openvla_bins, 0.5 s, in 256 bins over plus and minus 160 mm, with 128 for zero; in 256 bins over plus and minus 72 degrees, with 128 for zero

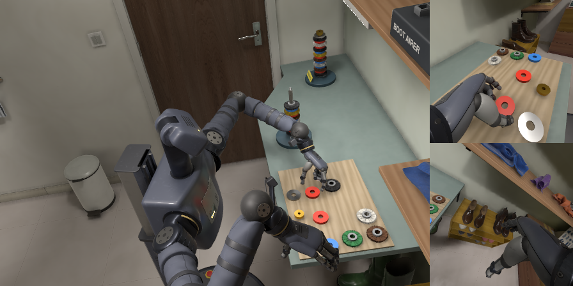R 230 279 990, 18 76 62, 96 0 -28, 96, tips 15 -12 123, 21 106 124, 4 106 125, -13 107 122, -28 104 102. L 392 168 1609, -14 95 28, -81 -27 51, 46, tips 15 -5 125, 15 -88 125, 6 -44 74, -10 -40 66, -22 -39 60. Camera 1256, -18 -76 -62

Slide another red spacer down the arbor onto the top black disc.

128 128 128 128 128 128 255 128 128 128 128 128 128 128 128 128 128 128 128 128 128 128 132 144 141 128 128 128 122 128 128 128 128 128 128 128 128 128 128 128 128 128 128 128
